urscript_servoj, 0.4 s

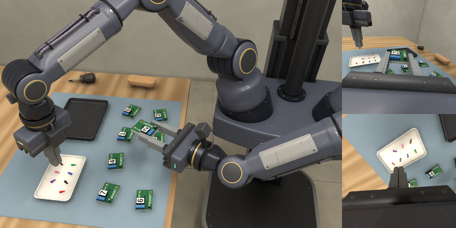R joints 36 31 -2 64 -16 73 -104, 446 -570 96, -1 0 -100, -93 36 1, 0. L joints -24 78 29 76 72 44 42, 343 -370 128, -35 -94 0, -94 35 1, 39. Torso joints 431. Camera 887 -199 692, -73 -16 -67, -21 98 0
servoj([0.6356, 0.5458, -0.0344, 1.1234, -0.2719, 1.2684, -1.8086]) # right
rq_move(255) # right
servoj([-0.4158, 1.3569, 0.5145, 1.3333, 1.2638, 0.7701, 0.7293]) # left
rq_move(164) # left
set_torso([0.431])

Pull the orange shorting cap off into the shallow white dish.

servoj([0.6725, 0.7055, -0.0305, 1.0113, -0.2609, 1.2080, -1.8299]) # right
servoj([-0.4153, 1.3568, 0.5149, 1.3337, 1.2634, 0.7715, 0.7288]) # left
rq_move(200) # left
